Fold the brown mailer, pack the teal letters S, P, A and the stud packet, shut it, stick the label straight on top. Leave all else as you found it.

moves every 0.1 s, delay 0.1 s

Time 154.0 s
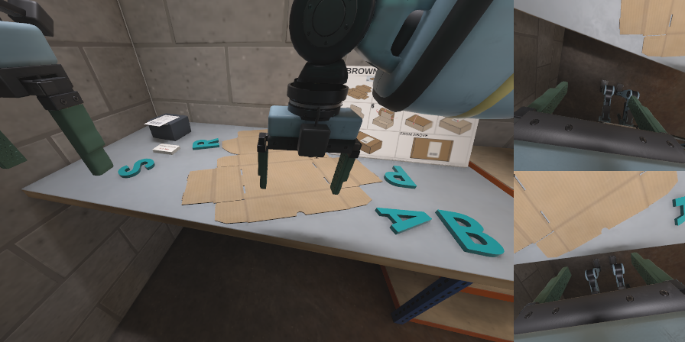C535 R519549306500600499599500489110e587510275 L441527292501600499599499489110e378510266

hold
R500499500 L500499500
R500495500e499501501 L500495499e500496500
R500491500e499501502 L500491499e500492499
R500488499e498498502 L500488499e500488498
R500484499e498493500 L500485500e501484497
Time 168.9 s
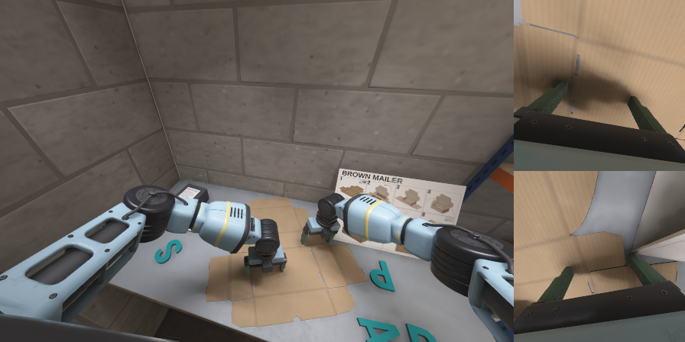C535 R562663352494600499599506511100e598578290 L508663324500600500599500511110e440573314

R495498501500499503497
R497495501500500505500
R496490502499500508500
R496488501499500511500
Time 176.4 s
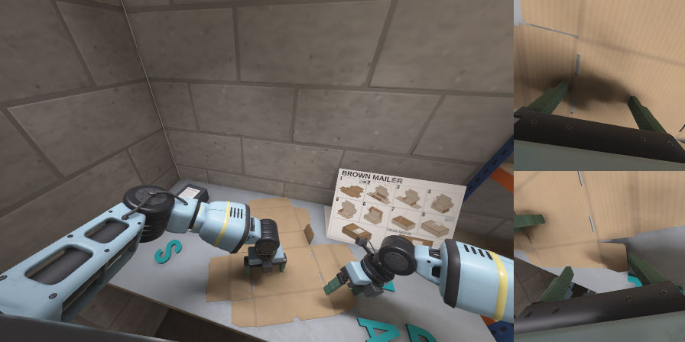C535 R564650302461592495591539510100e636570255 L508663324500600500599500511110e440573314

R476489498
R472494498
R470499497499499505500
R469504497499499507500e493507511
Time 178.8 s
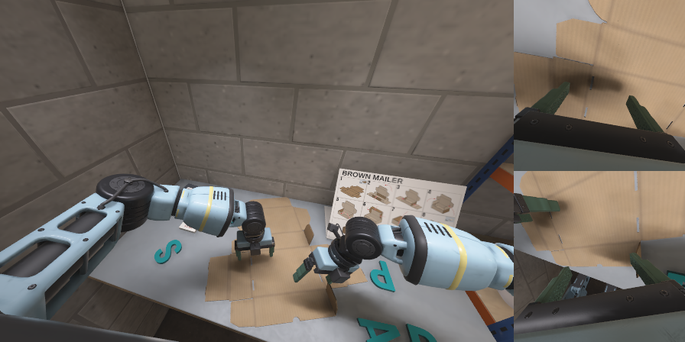C535 R542639308468595497594533511109e626569271 L498653335504600501599496511100e430566315

R509518546501500485500 L468502535500500497500
R506531534502500485500 L478509523500500497500
R504543520502500485500 L489517510
R502541508501500488500 L497514503
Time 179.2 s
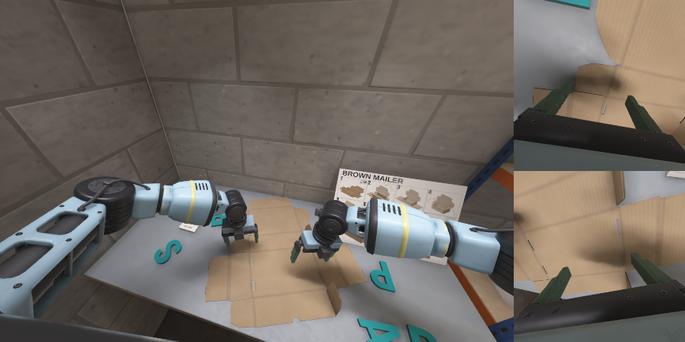C535 R546649325490599499599510511109e613569283 L486655347509600501599491511100e421566313

R501531502501500492500
R500526499501500496500
R500523499
R500518499e494506501
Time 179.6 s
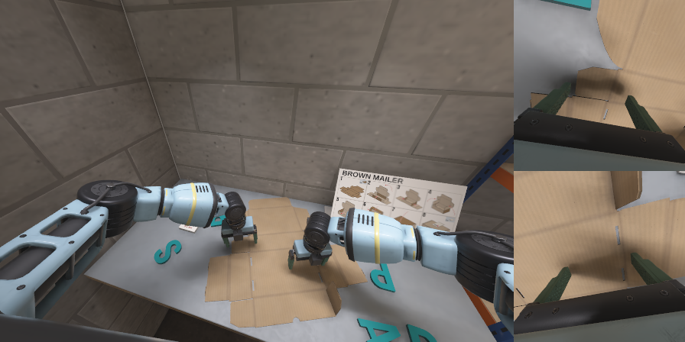C535 R546661326500600500599500511109e605576286 L486657348508600501599492511100e421568313

R500513500500500500500
R500511500
R500512500
R500513499
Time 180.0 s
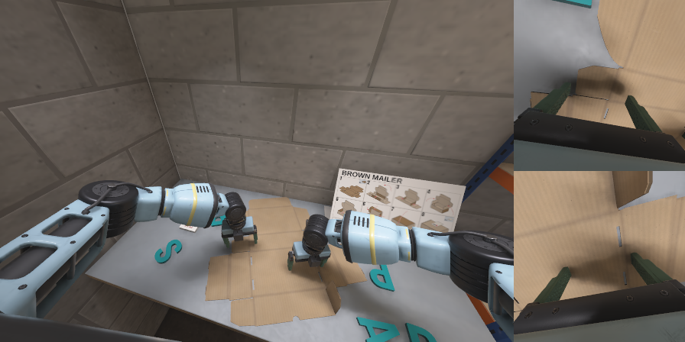C535 R546664327500600500599500511109e603577288 L486658348508600501599492511100e421568314

hold
hold
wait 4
L500500503
hold
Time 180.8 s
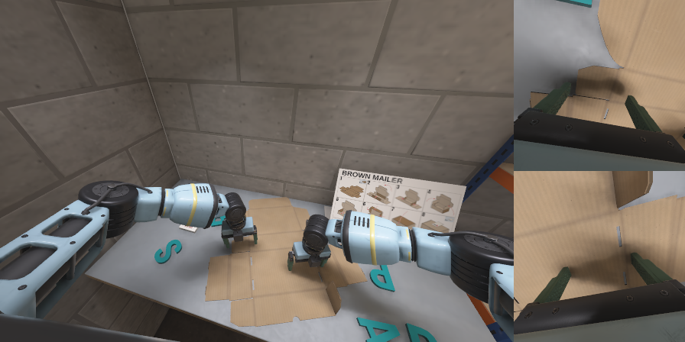C535 R546664327500600500599500511109e603577288 L486658348508600501599492511100e421569313

L500500503
hold
hold
L501507503500500499500
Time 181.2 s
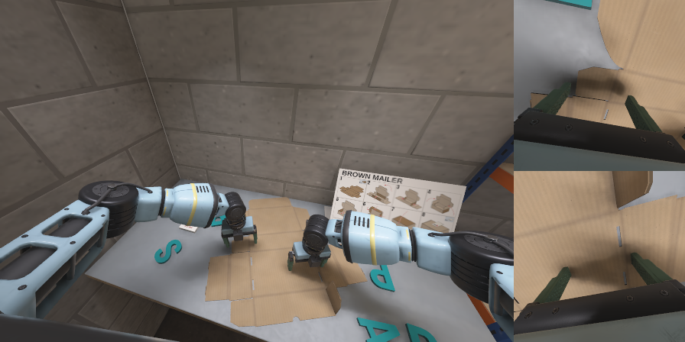C535 R546664327500600500599500511109e603577288 L486658348508600501599492511100e421569313

L501513505
L501515504
L502512503
L504506502
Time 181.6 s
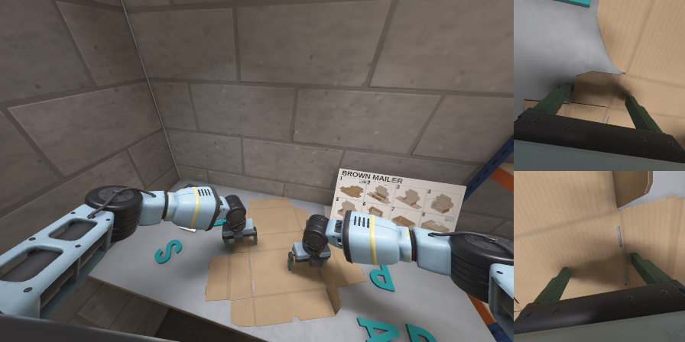C535 R546664327500600500599500511109e603577288 L486662349509600501599491511100e423572313

L505505502500500499497
L507504502
L509503502500501497500
L509501502
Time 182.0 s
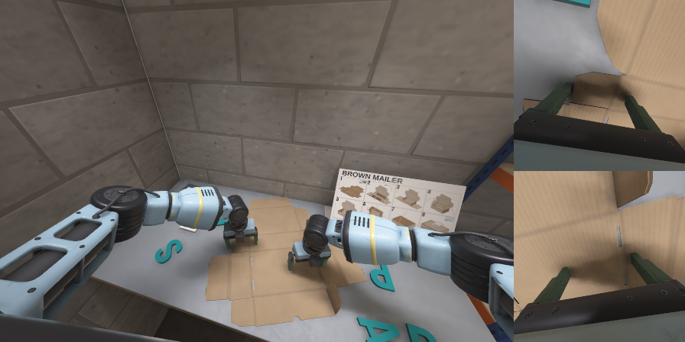C535 R546664327500600500599500511109e604577288 L487662350506600501599494512098e425572313

L507498502
L505495502500500494500
L505491502501500491500
L505487501501501489500
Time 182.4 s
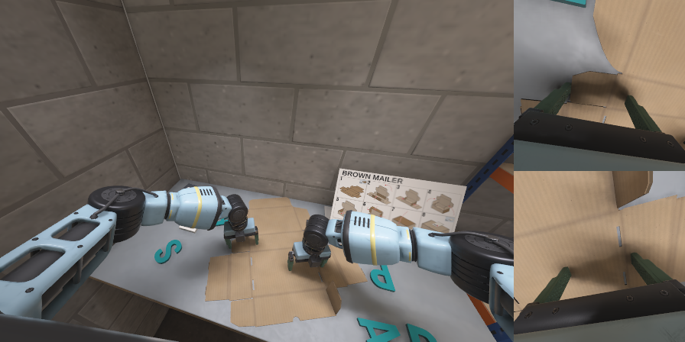C535 R546664327500600500599500511109e604577287 L487661350510599501599490511098e424572313

L506485501501501487500
L506484502502500486500e476495495
L507483502502500485500
L508481502502501485500
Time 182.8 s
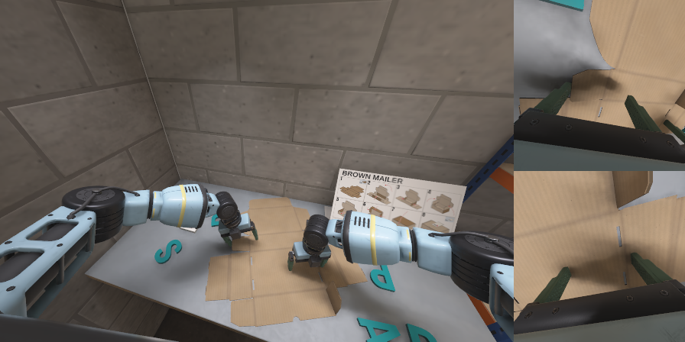C535 R546664327500600500599500511109e604577287 L488655350527596503596473511098e415570311

L510481502501500485500
L514483502501500490500
L519486502
L524490503500501497500
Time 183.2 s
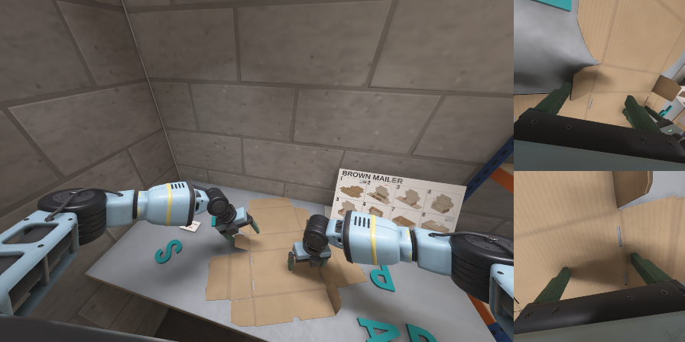C535 R546664327500600500599500511109e604577288 L491647350540591505591459510098e407569309

L527494504
L529499504
L529505504501501495500e517506504
L528511504501501493500e514510502
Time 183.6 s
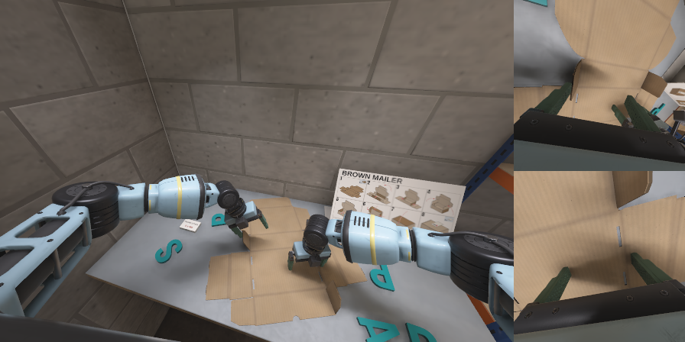C535 R546664328500600500599500511109e604577288 L500641352540591504591460510097e413567312

L524517503501501492500
L519522503501500491503
L518518504501500490500
L515508505502500492500
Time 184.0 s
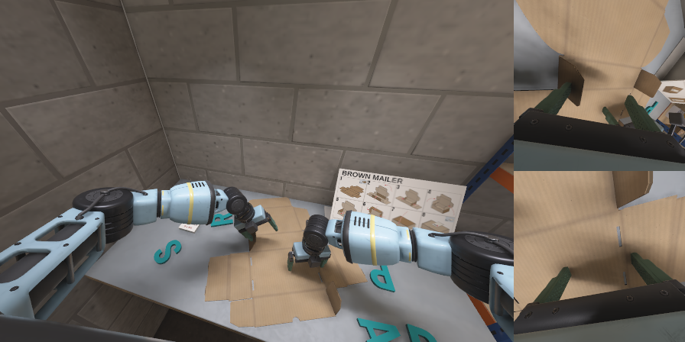C535 R546663326500600500599500511109e603577287 L509646351548587505587451510098e419572312

L512511502501500494500
L509514501
L507514502
L506512502
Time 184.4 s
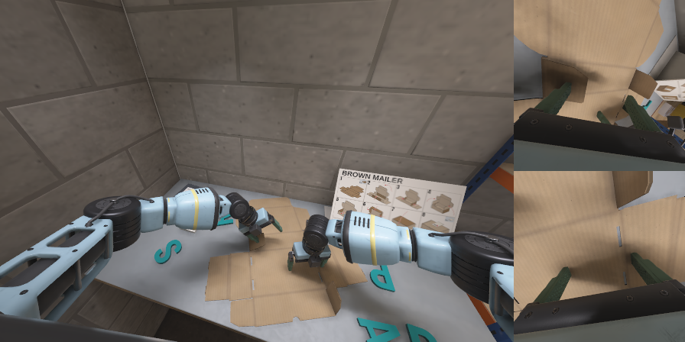C535 R546664327500600500599500511109e603577287 L514650352554584506583446509098e422577311

L505510501
L504506501
hold
hold
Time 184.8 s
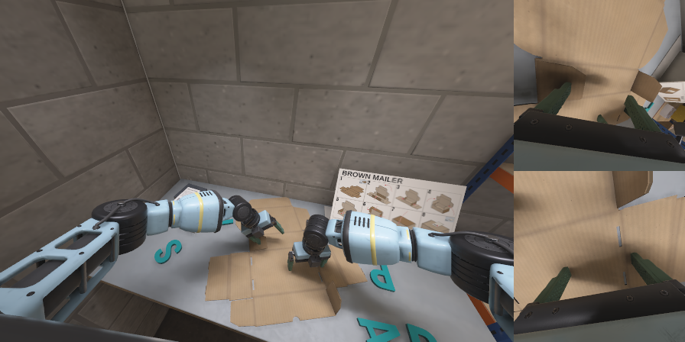C535 R546664327500600500599500511109e603577288 L515653353554584506584446509098e425579311

L499489501500500501500
L496475500499500504500e494479507
L491464495499500507500e490468508
L488463487499500509500e487466507
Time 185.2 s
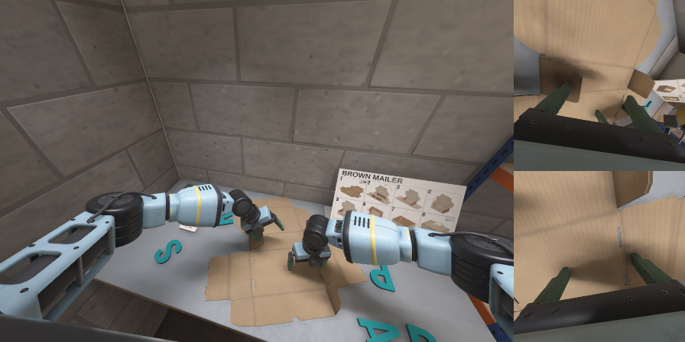C535 R546664327500600500599500511109e603577287 L514646352550586506586449509098e423575312

L485478472499500509500e485473503
L481498458498500510500
L480508453498501509500
L482512453498501509500
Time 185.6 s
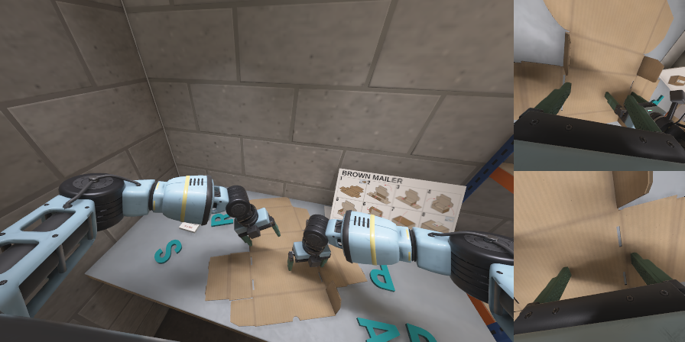C535 R546664327500600500599500511109e603577288 L507638338538592505592462510098e417563314

L482513452498500509500e492498498
L482513452499500508500e494498499
L481513453499500508500e496502499
L482514453498500509500e500507499
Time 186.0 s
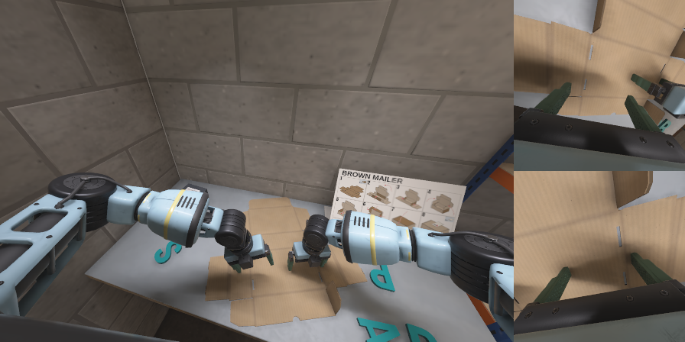C535 R546664327500600500599500511109e603577287 L499644316526597503596474510098e413562312

L483518455498500509500e505511499
L486522460498500509500e509515499
L491524475499500507500e511516500
L497522492499500505500
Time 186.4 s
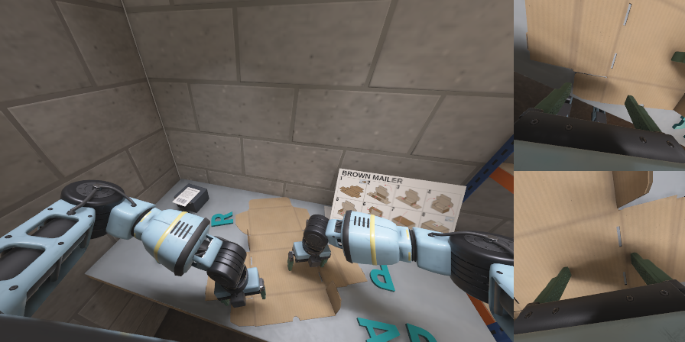C535 R546664327500600500599500511109e603577288 L492652298513599501599487511098e414567312

L500516500
L500508502
hold
L500502501
